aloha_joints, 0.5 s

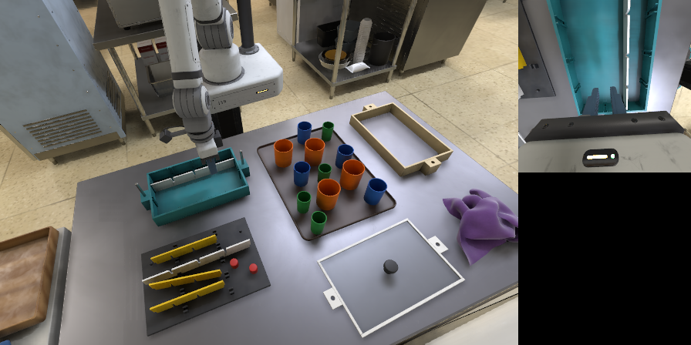R joints 21 30 125 0 24 69, 454 -151 88, 1 0 -100, -100 0 -1, 20. Torso joints 493. Base. Camera 990 -162 649, -62 17 -76, 35 93 -7
[0.367, 0.522, 2.190, -0.001, 0.423, 1.200, 0.18, 0.493, 0.000, 0.000, 0.000]

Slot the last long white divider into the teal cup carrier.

[0.334, 0.779, 1.631, -0.001, 0.726, 1.232, 0.18, 0.493, 0.000, 0.000, 0.000]
